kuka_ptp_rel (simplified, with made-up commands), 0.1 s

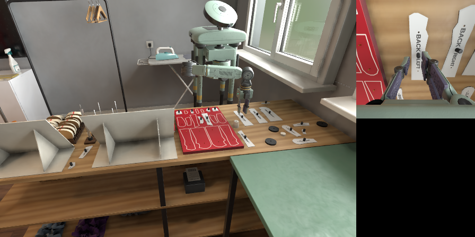R joints 57 106 -80 130 -72 88 -109, 577 61 60, 0 -1 -100, -4 100 -1, 28. Torso joints 552. Base. Camera 1706 -427 666, -87 5 -49, 8 100 -4

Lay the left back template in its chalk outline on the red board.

PTP_REL {A1 -0.12, A2 -0.20, A3 -0.53, A4 0.29, A5 -0.50, A6 -0.34, A7 0.30}
